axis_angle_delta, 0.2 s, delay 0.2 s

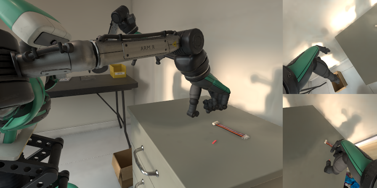R 623 -376 64, -2 0 -100, 98 18 -2, 20, tips 16 22 106, 17 70 108, 7 44 74, -10 40 66, -21 39 60. L 589 -14 176, 0 0 -100, -100 0 0, 96, tips 15 12 123, 24 -105 124, 6 -106 125, -10 -40 66, -21 -39 60. Camera 327 -725 263, 30 91 -30, 95 -32 -2

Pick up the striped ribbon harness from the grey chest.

right position: 7.1 1.7 -3.6; rotation: 0.13 -0.19 0.97 2.4; gripper: 1.7; thumb: 0.0 0.2 0.0; index: 0.0 0.0 0.0; middle: 0.0 -0.1 0.0; ring: 0.0 0.0 -0.1; little: -0.1 0.0 0.0
left position: 0.0 0.0 0.0; rotation: -0.53 0.85 0.04 0.1; thumb: 0.0 0.0 0.0; index: -0.1 0.0 0.0; ring: 0.0 0.0 0.0; little: 0.0 0.1 0.0
